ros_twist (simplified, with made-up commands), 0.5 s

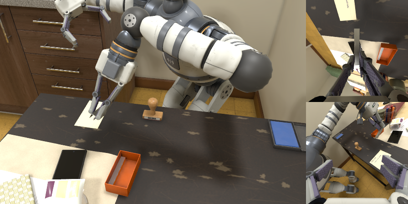R 365 -55 213, -20 82 -54, 95 2 -32, 120. L 489 214 141, 53 1 -85, -56 76 -34, 12. Camera 670 713 576, -45 -64 -63, -82 57 0

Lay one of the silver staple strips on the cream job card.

right_twist: {linear: {x: 0.000, y: 0.000, z: 0.000}, angular: {x: 0.00, y: 0.00, z: 0.00}}
right_gripper: {position: 0.120}
left_twist: {linear: {x: -0.035, y: -0.156, z: -0.059}, angular: {x: -0.09, y: 0.51, z: 0.04}}
left_gripper: {position: 0.008}
